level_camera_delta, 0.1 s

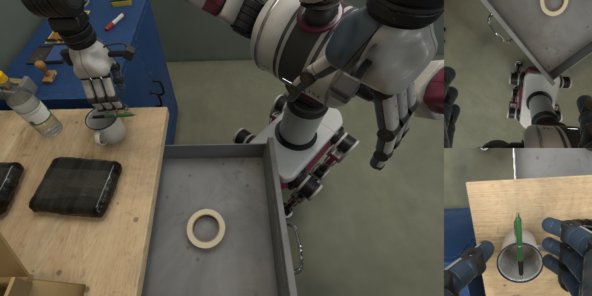R -273 412 429, 7 100 0, 3 0 -100, 52, tips 0 -35 145, 23 34 146, 0 34 146, -23 34 146. L 155 259 216, 0 100 0, -71 0 70, 126, tips 0 76 145, 23 -74 147, 0 -74 147, -23 -74 147. Camera 724, -2 84 55, 100 3 0

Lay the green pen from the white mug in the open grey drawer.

R495506499500504500504t500498500i500502500m500502500r500502500 L500500500
